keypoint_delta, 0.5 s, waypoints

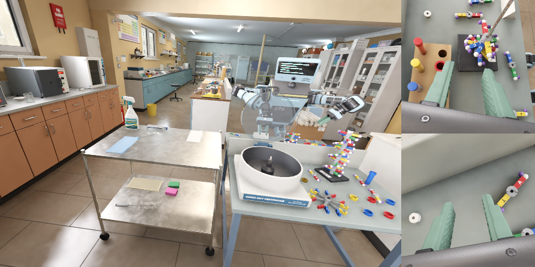R 501 472 1158, -13 79 -60, -97 1 24, 36. L 908 367 1169, -64 74 20, 28 -1 96, 36. Base. Camera 618, 2 40 92, 100 -6 0

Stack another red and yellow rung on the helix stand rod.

R484533469398493512434493571 L500501500501499500501500500 B499500500
